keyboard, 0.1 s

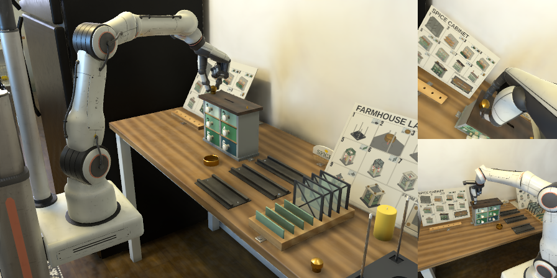R 7 461 1640, 0 100 1, 84 0 54, 10, tips 18 44 177, 25 88 178, 9 63 99, -14 58 88, -31 57 79. Base. Camera 694, -1 39 92, 100 2 0

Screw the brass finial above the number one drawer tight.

> x10 thumb -4 -17 5 index -2 16 5
